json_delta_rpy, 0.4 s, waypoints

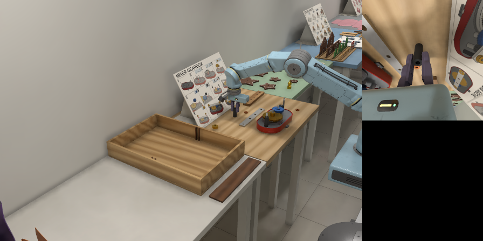R 720 79 893, 0 0 -100, 100 1 0, 17. Base. Camera -121 1568 1702, 56 -70 -46, -79 -61 -4

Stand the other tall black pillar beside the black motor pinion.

{"arm": {"position": {"x": -21.2, "y": -14.3, "z": 78.5}, "rotation": {"roll": 0.1, "pitch": -0.1, "yaw": 0.0}, "grip": 0.12}, "base": {"forward": 0.0, "left": 0.2, "turn_left": 0.0}}
